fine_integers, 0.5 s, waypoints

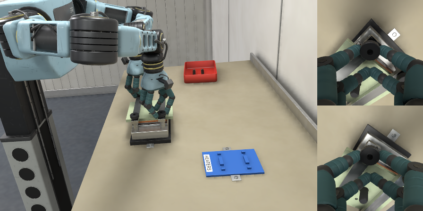R 384 -113 96, 0 0 -100, -83 -56 0, 21, tips 19 -19 130, 19 19 131, -19 6 126, -19 -5 126. L 322 33 95, 0 -1 -100, 72 69 -1, 21, tips 18 19 130, 19 -19 131, -19 -5 126, -19 6 126. Base. Camera 459 -1001 530, -7 90 -42, 99 4 -9
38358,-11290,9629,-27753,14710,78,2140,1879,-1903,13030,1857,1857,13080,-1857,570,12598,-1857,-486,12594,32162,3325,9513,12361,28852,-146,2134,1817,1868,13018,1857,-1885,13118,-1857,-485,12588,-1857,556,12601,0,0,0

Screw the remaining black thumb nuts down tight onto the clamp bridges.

40746,-11534,9679,-12210,28929,10,643,1899,347,12120,1857,-1430,11382,-1857,-1074,11673,-1857,1141,11667,29840,3119,9546,27797,14701,-174,634,1823,-372,12041,1857,1513,11318,-1857,1241,11589,-1857,-1207,11535,1,0,0
